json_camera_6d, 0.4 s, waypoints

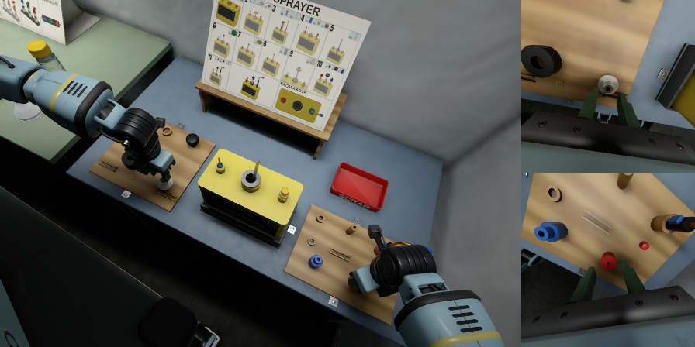R 254 265 678, -6 47 88, 94 -27 21, 45. L -287 2 772, -7 48 88, 90 41 -16, 33. Base. Camera 769, 6 -47 -88
{"right": {"position": [0.254, 0.265, 0.678], "rotation": [-0.331, -0.843, 0.423, 0.942, -0.266, 0.207], "gripper": 0.045}, "left": {"position": [-0.287, 0.002, 0.772], "rotation": [0.434, -0.778, 0.454, 0.898, 0.411, -0.155], "gripper": 0.033}, "base": [0.000, 0.000, 0.000]}

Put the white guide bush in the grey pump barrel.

{"right": {"position": [0.254, 0.265, 0.678], "rotation": [-0.331, -0.843, 0.424, 0.942, -0.266, 0.207], "gripper": 0.045}, "left": {"position": [-0.289, 0.020, 0.806], "rotation": [0.426, -0.782, 0.454, 0.902, 0.403, -0.152], "gripper": 0.033}, "base": [0.000, 0.000, 0.000]}
